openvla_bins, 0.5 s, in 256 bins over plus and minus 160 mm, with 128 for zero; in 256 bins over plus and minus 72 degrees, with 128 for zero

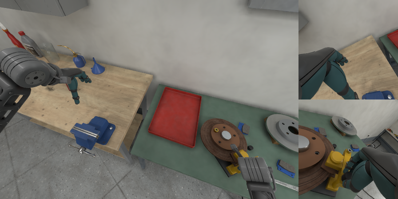R 447 323 578, 0 61 79, 99 -13 10, 16, tips 13 30 124, 24 60 125, 6 62 125, -10 43 56. L -280 -39 512, 0 61 79, -7 79 -61, 96, tips 15 12 123, 21 -106 124, 4 -106 125, -13 -107 122. Base. Camera 779, 0 -61 -79

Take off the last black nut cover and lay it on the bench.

128 123 121 128 128 128 5 128 122 131 129 131 130 128 130 129 128 128 128 128 128 128 128 128 128 255 128 128 128 128 128 128 128 128 128 128 128 128 128 128 128
